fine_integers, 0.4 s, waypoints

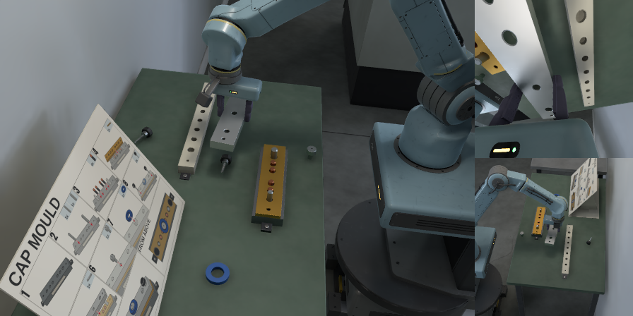R 573 123 101, 1 0 -100, 99 -12 1, 50. Camera 470 983 724, 6 -75 -66, -99 -12 5
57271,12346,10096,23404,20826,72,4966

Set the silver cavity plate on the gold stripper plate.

45845,22846,9812,22433,22081,-64,3990
